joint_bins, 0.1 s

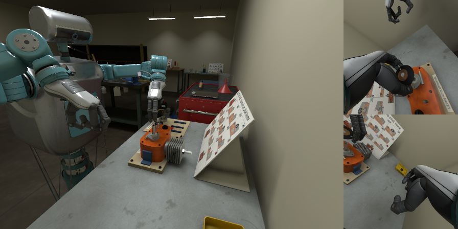R joints 98 69 -62 125 -106 90 -127, 475 -296 233, 0 0 -100, 100 -1 0, 27, tips 16 18 106, 16 76 108, 6 43 74. L joints 105 17 -82 80 98 -64 -8, 544 -36 194, -1 0 -100, -33 95 0, 64, tips 15 -7 125, 24 -86 126, 6 -85 126. Torso joints 252. Base. Camera 779 -576 430, -26 89 -37, 96 29 3

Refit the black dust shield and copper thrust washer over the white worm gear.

128 128 128 128 128 128 128 71 128 128 128 128 128 128 128 128 128 126 127 127 128 126 130 127 165 128 128 128 128 128 128 128 128 128 128 128 128 128
